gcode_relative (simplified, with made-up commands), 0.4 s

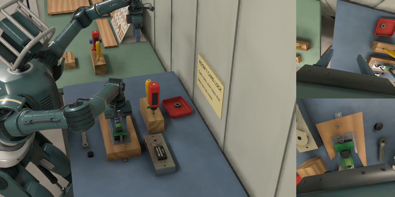R 408 -33 925, 1 1 -100, -96 -28 -1, 34. L 452 450 1122, 0 -1 -100, 25 -97 1, 74. Base. Camera 621 -1318 1932, -6 83 -55, 100 5 -2

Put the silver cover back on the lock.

T1 G91 G1 X2.3 Y-1.6 Z21.7 A0.0 B0.0 C0.0 S74.1
